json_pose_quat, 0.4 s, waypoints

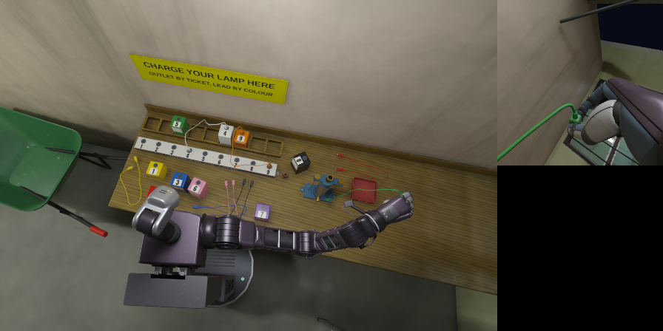R 182 -698 587, 50 -72 -49, 19 -46 87, 2, tips 13 29 104, 13 50 105, 6 37 53, -9 36 47, -18 35 43. Base. Camera -57 -253 1387, 37 3 -93, 4 -100 -1
{"arm": {"position": [0.182, -0.698, 0.587], "rotation": [0.474, 0.836, 0.215, 0.175], "gripper": 0.002, "thumb": [0.013, 0.029, 0.104], "index": [0.013, 0.050, 0.105], "middle": [0.006, 0.037, 0.053], "ring": [-0.009, 0.036, 0.047], "little": [-0.018, 0.035, 0.043]}, "base": [0.000, 0.000, 0.000]}

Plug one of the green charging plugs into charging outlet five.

{"arm": {"position": [0.181, -0.698, 0.587], "gripper": 0.000, "thumb": [0.016, 0.048, 0.097], "index": [0.017, 0.031, 0.097], "ring": [-0.009, 0.036, 0.046]}, "base": [-0.009, 0.118, 0.074]}
